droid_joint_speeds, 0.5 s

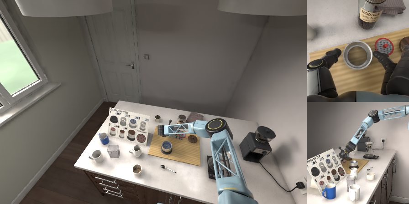R joints 9 96 53 77 43 -64 27, 898 211 64, 63 -26 -73, -36 -93 1, 96, tips 0 -62 176, 30 124 158, 0 57 179, -30 122 159. Torso joints 896. Base. Camera 24 220 1148, 75 15 -64, 19 -98 0

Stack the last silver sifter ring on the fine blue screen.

[-0.01, 0.06, 0.01, -0.06, -0.04, 0.01, -0.01, 0.32, 0.000, 0.001, -0.001, 0.000, 0.001, -0.002, 0.000, -0.002, -0.001, 0.000, 0.001, 0.002, 0.007, 0.000, 0.000, 0.000]
